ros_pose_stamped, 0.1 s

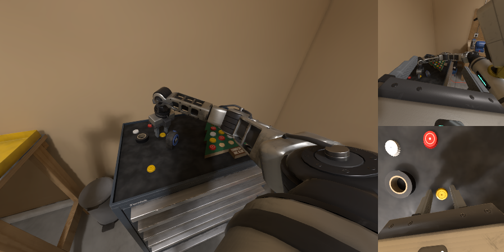R 576 -298 15, 24 2 -97, 6 -100 0, 43. L 352 99 470, -9 -98 -18, -96 13 -25, 110. Base. Head -42 34. Camera 106 -59 401, 61 -55 -56, -67 -74 0
right_pose: {position: {x: 0.5756, y: -0.2982, z: 0.0153}, orientation: {x: -0.992, y: -0.032, z: -0.122, w: 0.005}}
right_gripper: {position: 0.0426}
left_pose: {position: {x: 0.3516, y: 0.0987, z: 0.4698}, orientation: {x: 0.443, y: -0.627, z: 0.489, w: 0.414}}
left_gripper: {position: 0.1100}
base: {forward: 0.0000, left: 0.0000, turn_left: 0.000}
head: {pan: -0.736, tilt: 0.599}

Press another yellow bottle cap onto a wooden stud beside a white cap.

right_pose: {position: {x: 0.5756, y: -0.2983, z: 0.0151}, orientation: {x: -0.992, y: -0.031, z: -0.122, w: 0.005}}
right_gripper: {position: 0.0000}
